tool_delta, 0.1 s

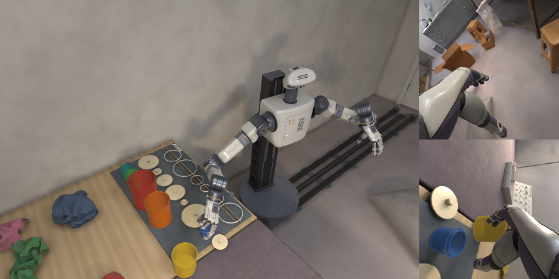R -55 1146 792, -61 77 -20, 31 0 -95, 80, tips 15 -1 124, 24 94 126, 6 94 125, -10 40 66, -21 39 59. L 852 1064 1241, 0 100 0, -46 0 89, 96, tips 15 12 123, 21 -106 124, 4 -106 125, -13 -107 122, -28 -104 102. Base. Camera 1253, -1 62 78, 100 2 0

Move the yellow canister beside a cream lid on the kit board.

R500500500500500500509t500494499i499508497m500504499r500500502l500500501 L500500500 B500500500
